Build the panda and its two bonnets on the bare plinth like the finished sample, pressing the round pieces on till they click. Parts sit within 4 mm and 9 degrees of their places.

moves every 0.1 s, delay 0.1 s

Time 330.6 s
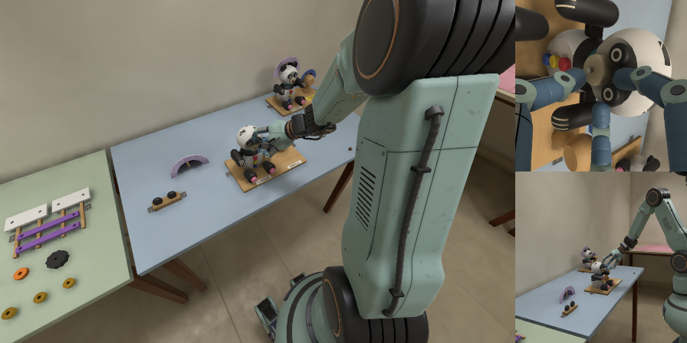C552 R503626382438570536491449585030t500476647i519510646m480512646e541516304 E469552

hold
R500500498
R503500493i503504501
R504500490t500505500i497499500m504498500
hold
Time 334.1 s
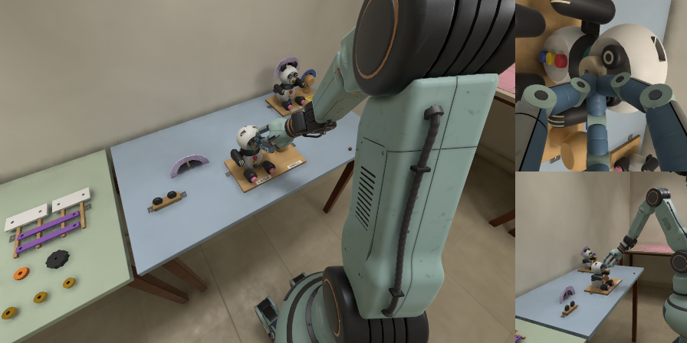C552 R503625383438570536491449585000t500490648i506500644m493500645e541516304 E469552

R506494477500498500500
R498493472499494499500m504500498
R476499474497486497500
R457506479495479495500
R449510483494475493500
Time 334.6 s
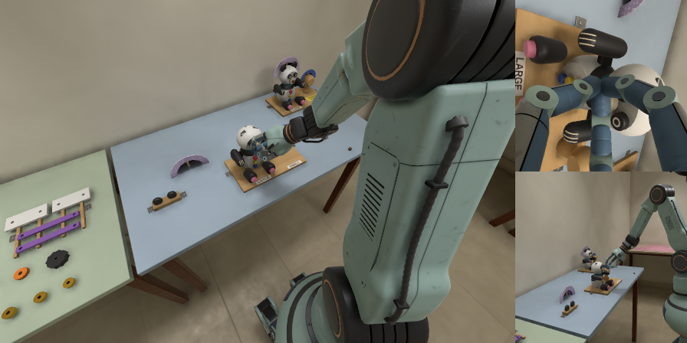C552 R498624370436573525477451584000t500492647i506504645m493504646e540513298 E469552

R448511485495473492500t500503499i498501499m503499499
R448511485496472490500t500496500i504504501m497503500
R448510485497473489500t500486500i512509501m489507500
R447510485499473487500t500483500i515510501m486509500
R447511485501473485500i512507501
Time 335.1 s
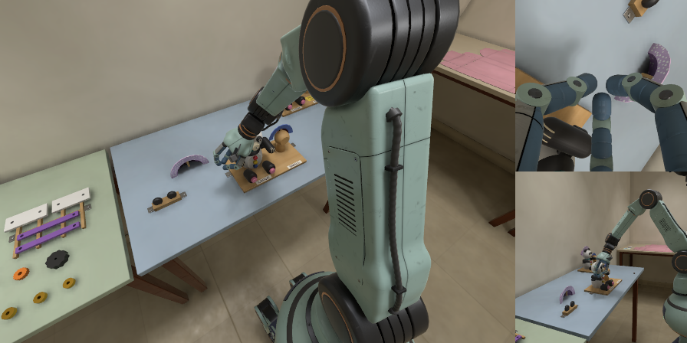C552 R469630360448585489431466563015t500483647i513510646m488508646e529519306 E469552

R448513485503474484500t500495500i506503500m494504501
R448515484506475484500i502500500m498501501
R449518484509476485500i500499500
R451520484511479486500t500501500m500499500
R453521485513482488500i499499500
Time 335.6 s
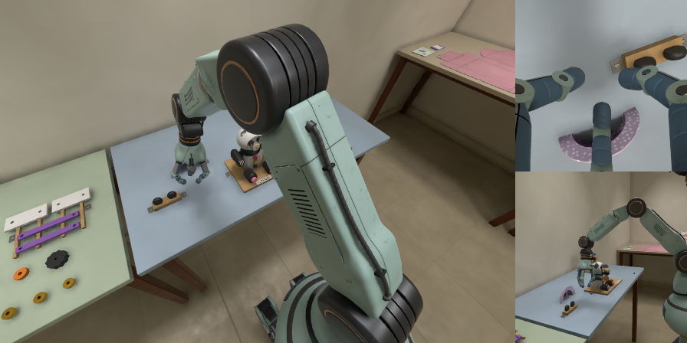C552 R442639350484597483403488520034t500475647i521514647m479513647e507530310 E469552

R459519486512485490500i499499500
R466517488510488493500i499499500
R476512492508492496500
R488506496t500501500i499499500m501499500
hold
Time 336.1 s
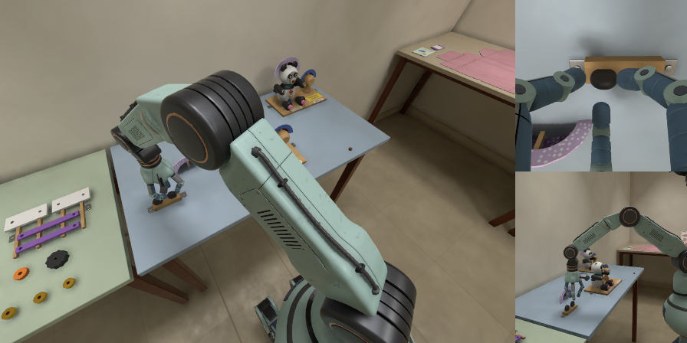C552 R424648344501600500400501496032t500476647i520513647m479512647e489542305 E469552

Ri500499500
hold
hold
R498509503
R497518506
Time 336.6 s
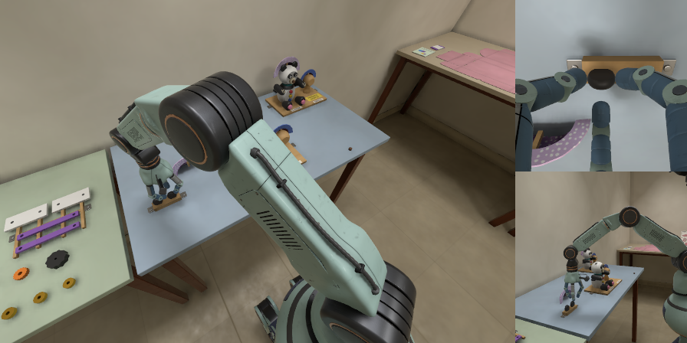C552 R424648344500600500400500496030t500477647i520512647m480511647e488542305 E469552

R497520504
R499516502t500505500i496498500m505497500
R500510500
Rt500505500i496497500m505497500
R500501500t500505500i496497500m505497500
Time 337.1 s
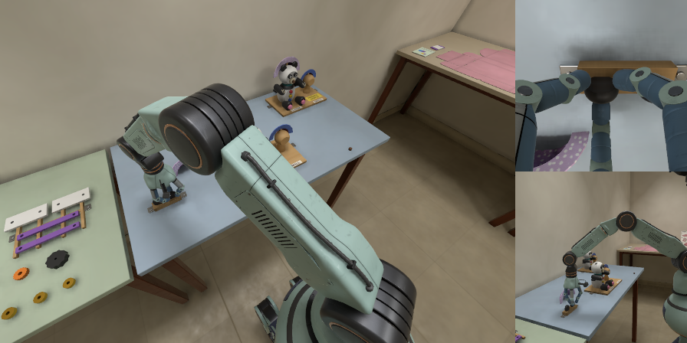C552 R423656345500600500400500497022t500481647i517510647m484509647e486547307 E469552

Rt500505500i496497500m505497500
Rt500503500i495498500m501499500
Rt500504498i495498498m506497497
Rt500509495i489494493m513492492
Rt500514492i483491489m520488487
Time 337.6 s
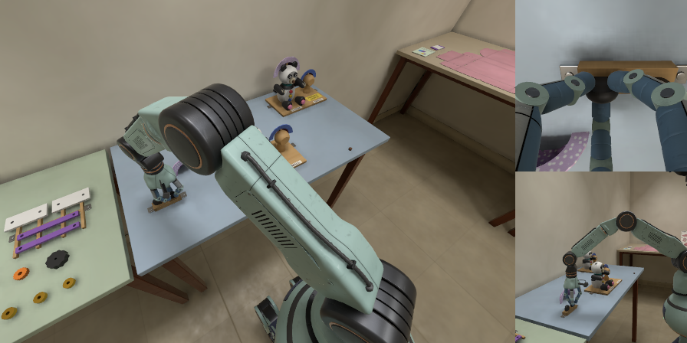C552 R423656345500600500400500497015t500485647i513507647m486508648e486547307 E469552

Rt500514493i484493490m521487486
Ri488498494m521486486
R500498499t500511494i491502497m519485487
R500495499i490503497m518484487
R500492499i490503496
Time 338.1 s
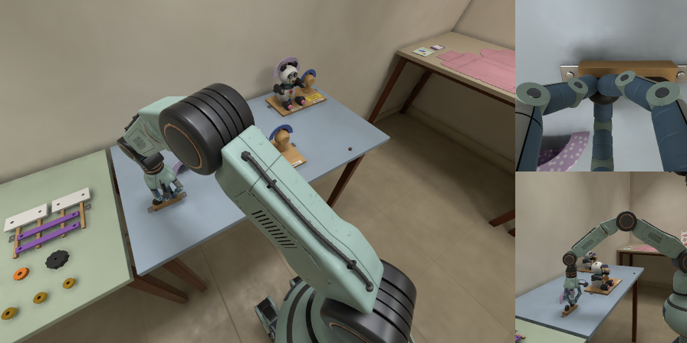C552 R423656345500600500400500497008t500489645i508501643m487510647e486547307 E469552

R500490500
R500489500i489504496m518482486
R500491500
R500495500i489506497m518481486
hold
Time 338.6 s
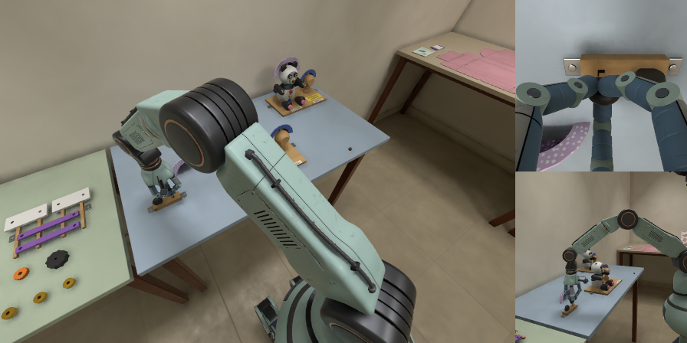C552 R423651345500600500400500496008t500489645i508501643m486509647e487545306 E469552

hold
Rt499510494i491506497m520481484
R501498500
R504486502
R510474506500499500500t499504498i494503498m523488484
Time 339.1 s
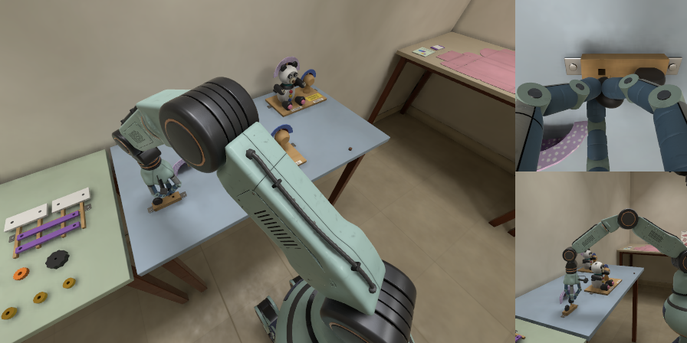C552 R424650345500600500400500496003t500494641i507509644m488497643e487544306 E469552

R523472514t500503499i494489494m515501494
R536476521500498501500t500504498i495488494m517500493
R541480525500498501500t500495505i507497505m502508504
R542480525500498501500
R541479524500498501500t500497504i505498504m504505502
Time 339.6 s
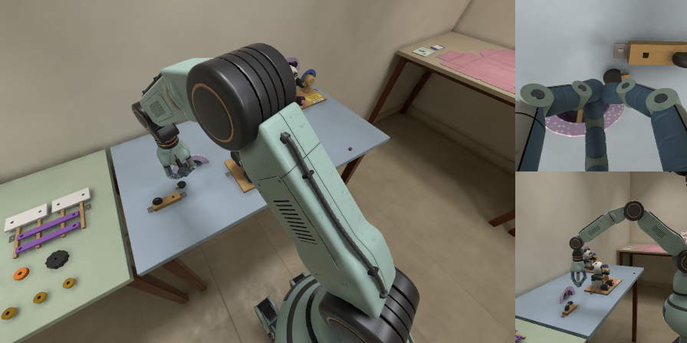C552 R439636356498600500400498493001t500492644i504506644m489501646e498534307 E469552

R541476524500498501500t500502501i499498501m505500500
R535477520500498500500t500504500i497498500m504498500
R518487511t500505500i496498500m504498500
R504497503t500503499i496497498m505497498
Rt500505498i494496497m507496496
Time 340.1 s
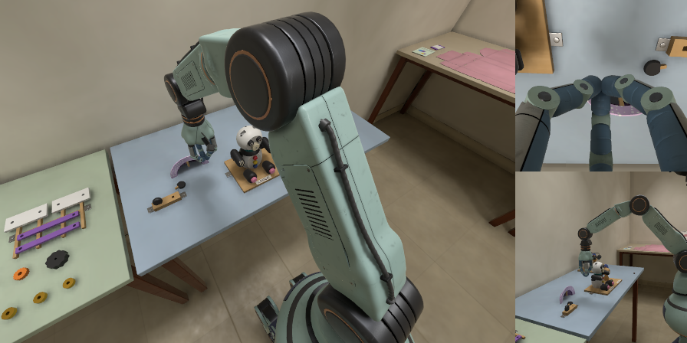C552 R455627366497600500401497490000t500492647i507504647m493504648e510527308 E469552

R498501500500501500500m507496496
R490509499500506500500
R480518498500513500500
R471526498500520499500
R467530498500524499500
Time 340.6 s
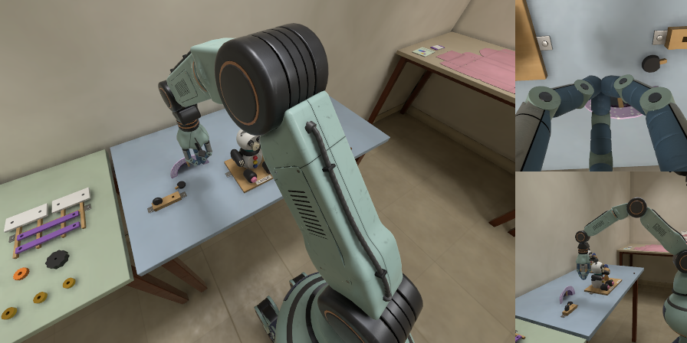C552 R449632365497600500400497504000t500493647i506504647m494503647e507530309 E469552

R466532498500526499500
R467530497500527499500
R468529497500525500500
R470528497500523500500
R475523498500518500500
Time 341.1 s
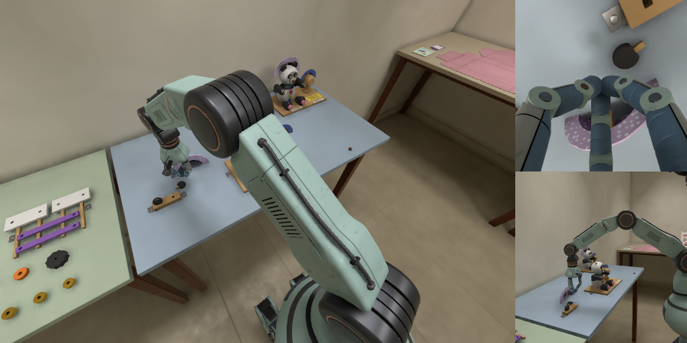C552 R431649363500600500414500550000t500493647i506504647m494503647e493545314 E469552

R481517499500512500500m506497497
R490509499500507500500
R497503499
R500500500
hold
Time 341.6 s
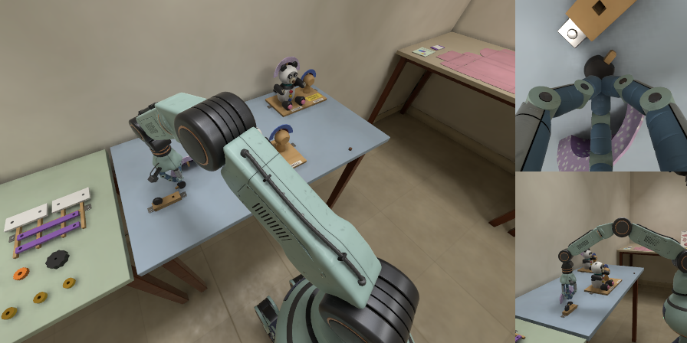C552 R424655362501600500423501564000t500493647i506504647m494504648e486555315 E469552

R500501500
R501506500
R502512500501499501500
R502514501
R501512500
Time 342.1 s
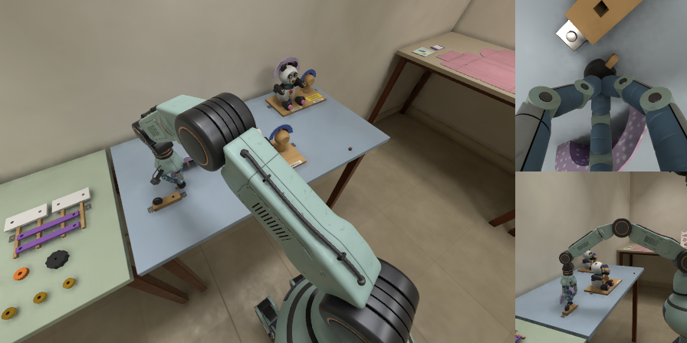C552 R425658362500600500423499563000t500493647i506504647m494504648e486555315 E469552

R500509500
R501506500
R507505502t500509495i488493493m512494493
R515505503t500515491i482489487m519490487
R520505502t500516490i480488485m520488485
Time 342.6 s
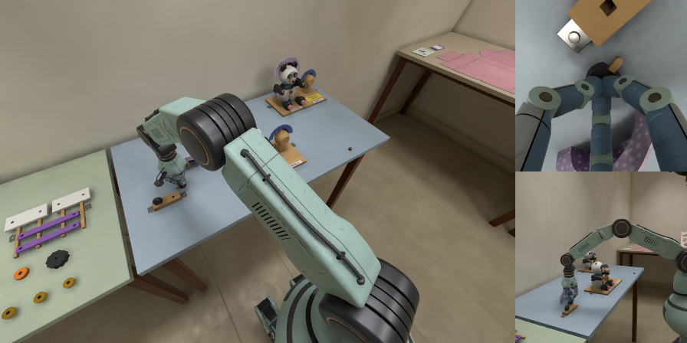C552 R427661363499600501423499563000t500493647i506504647m494503647e486556316 E469552

R520504499
R518504494t500515491m520488486
R516504489i481489486
R514504484
R510501482
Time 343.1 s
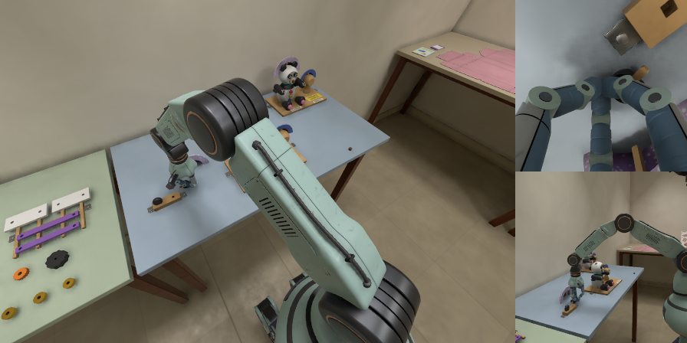C552 R437662360499600501423499563000t500494646i505503646m494503647e491549315 E469552

R508499480
R506499481
R504495488
R501490496t500513493i484490489m517490488
R500484499t500506497i493495496m509495495
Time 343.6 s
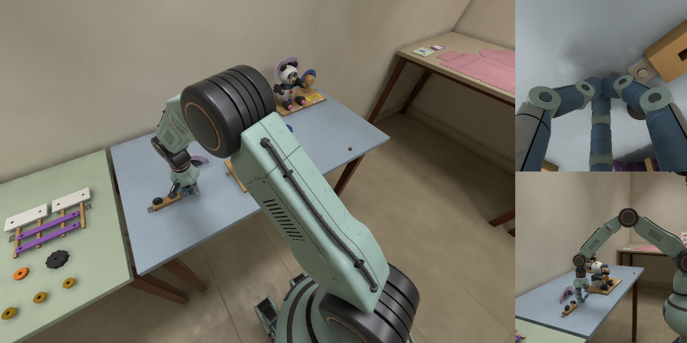C552 R440660352499600501423499563000t500494646i505503646m494503647e493543311 E469552

R500481500t500502499i497497498m505498498
R500487500t500503498m505498497
Rt500503498m505498497
hold
hold
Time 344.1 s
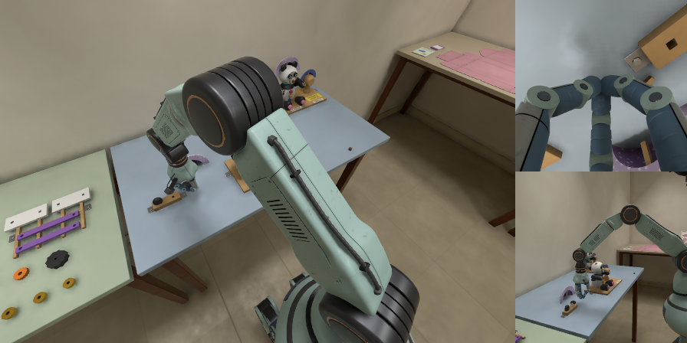C552 R440654352499600501423499563000t500492647i507503647m494504647e495539310 E469552

R500501504494496508500
R501502509488491517500t500496499i502501499m498502499
R502502512486489521500t500484500i514508500m486509500
R501502511486490522500t500480500i521512500m479513500
R500502510487490522500t500480500i519511500m481511500
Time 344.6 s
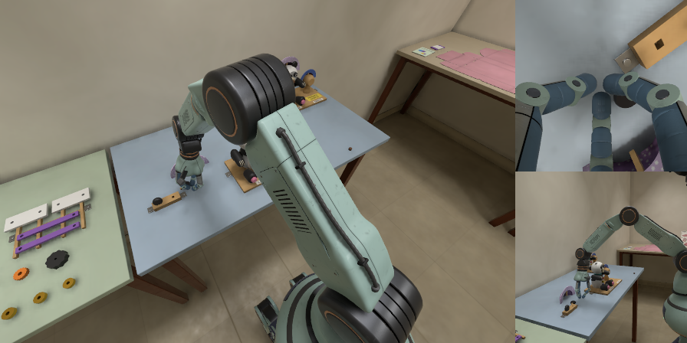C552 R439655355478596482416491554016t500482646i513507646m487508647e499541315 E469552

R500502511488490523500t500489500
R500502511489491523500i505503500
R500502511491492522500
R500501507495495514500
R500500502498499506500i499500500m500499500
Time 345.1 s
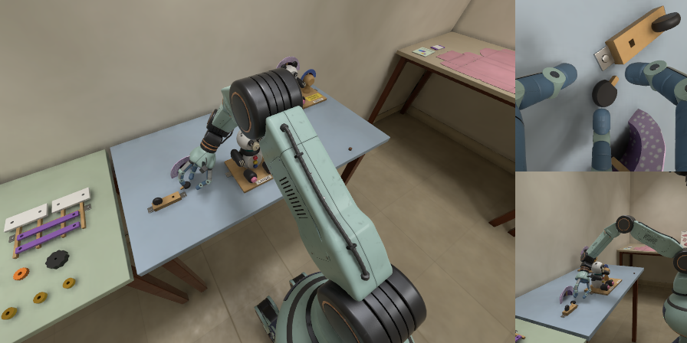C552 R439655360449575458416468544049t500468647i528516646m472517646e506551329 E469552

hold
R500501500500500500500
hold
hold
R491502501500497500500
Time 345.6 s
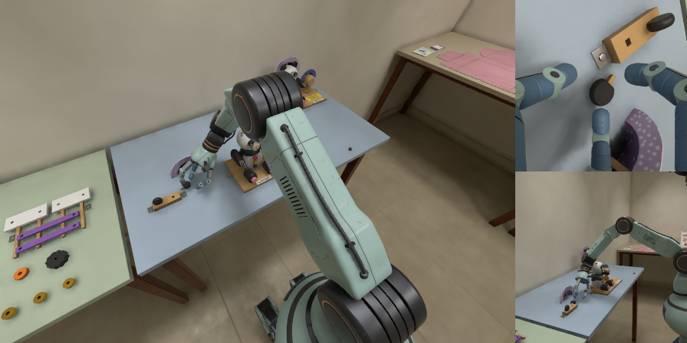C552 R438655360447573457417466544048t500468647i528516646m472516646e506553331 E469552

R482505504500494499500
R479509505500493499500
R482512504500493500500
R490513502
R497512501t500506500i495497500m505497500
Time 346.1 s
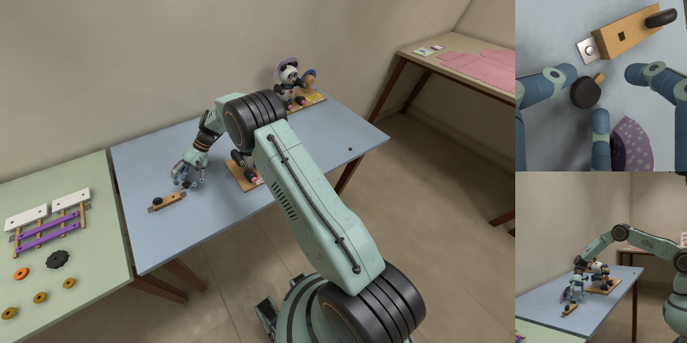C552 R430660361453574451412467535048t500468647i528516646m472516646e501563333 E469552

R499508500t500502500i499499500m502499500
Rt500503499i496498499m505498499
R499503500t500502500i495498499m504498499
Rt500502500
Rt500501500
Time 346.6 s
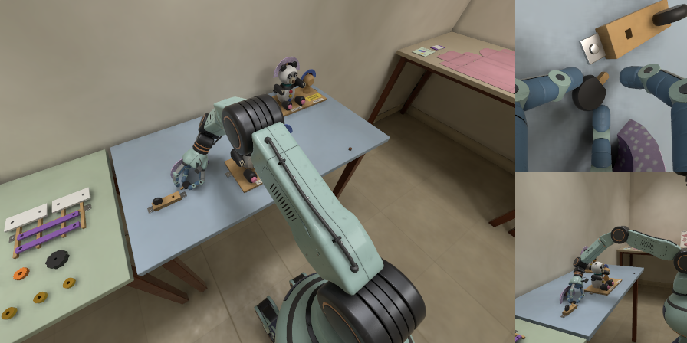C552 R429662362453573451412467535036t500474645i522513646m477514646e500566334 E469552

Rt500501500i498499499m502498499
Ri499499500
Rt500501500
R500498500m502498500
R500494500t500501500
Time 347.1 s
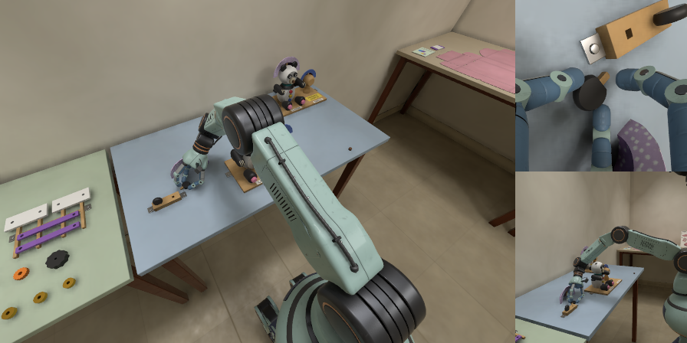C552 R429662361453573451412467535034t500475645i520512645m478513645e500566334 E469552

R500492500t500502500
R500493500i499499500m502498499
R500496500t500503500
Rm503497499
Rt500503499
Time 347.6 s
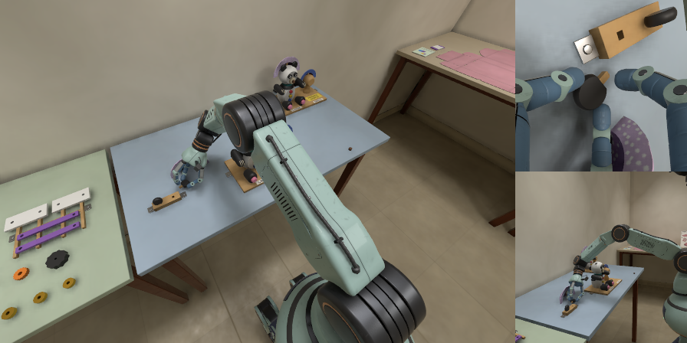C552 R429659361452573452413466535032t500475646i519511645m478513646e500564333 E469552

Rt500503499i499499500
R500498500m503497499
R499489498501499497500
R498480496502497492500
R496482493504494483500
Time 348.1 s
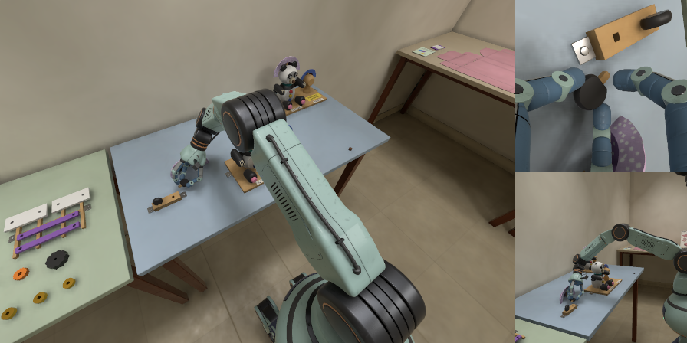C552 R429656361455576452411469534031t500475646i518510645m479513646e500563332 E469552

R495489493507492475500
R494493493510492472500
R494495493513491473500
R495496492516490475500
R495497491518489476500
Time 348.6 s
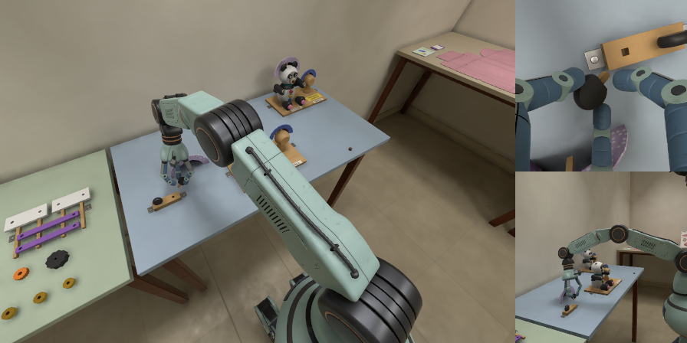C552 R428651357500594465402507517031t500475646i518510645m479513646e489564324 E469552

R496498490520487479500
R496498490521486482500
R496497490523484485500
R496498490524482488500
R497499490523481491500
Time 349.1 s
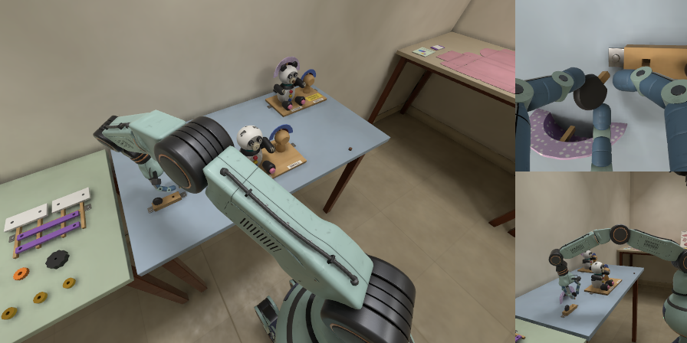C552 R427649353535593510406535501031t500475646i518510645m479513646e477563309 E469552

R498500490522480495500
R499500491522477498500
R499499490520475501500t500503499m502496499
R499499490517474504500
R500499491514473505500
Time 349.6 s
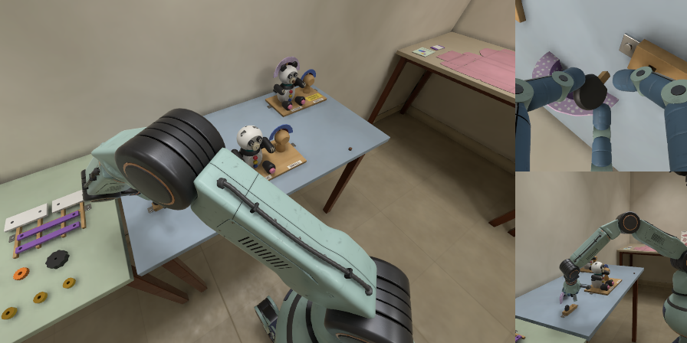C552 R426649350523578558412542479031t500475646i518510645m479513646e477549295 E469552

R500500492510471506500
R500500492507471507500
R500501492504470508500
R499502492501470507500
R500507493499476505500
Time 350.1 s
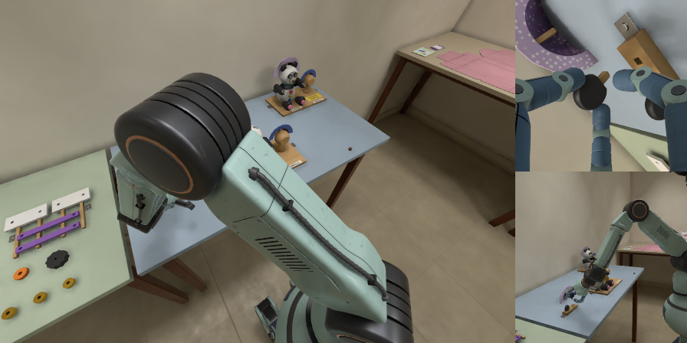C552 R425649345476569569429536440031t500475646i518510645m478513646e486535290 E469552

R500512494498483503500
R499509497499491501500
hold
hold
hold
